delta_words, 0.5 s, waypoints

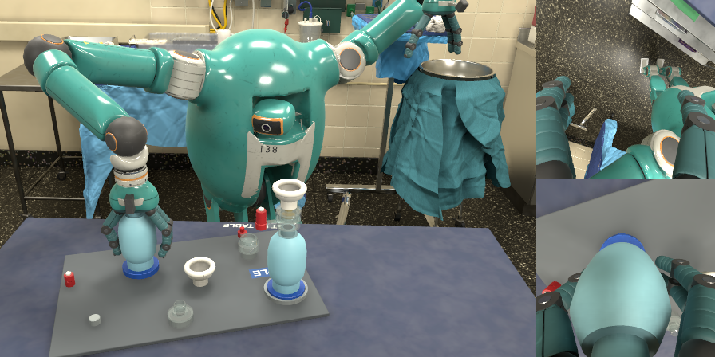R -244 586 884, 2 100 -1, 100 -2 3, 72, tips 0 -45 146, 12 44 147, -12 43 147. L 419 288 1348, -1 100 0, -90 -1 -43, 126, tips 0 75 145, 12 -74 147, -12 -74 147. Base. Camera 647, 1 44 90, 100 -1 0

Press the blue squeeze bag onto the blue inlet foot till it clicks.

R left 2 down 1 away 1 tipaway 0 open 1t500500500i500501500m500501500 L left 1 up 2 near 2 tipaway 0 B500500500
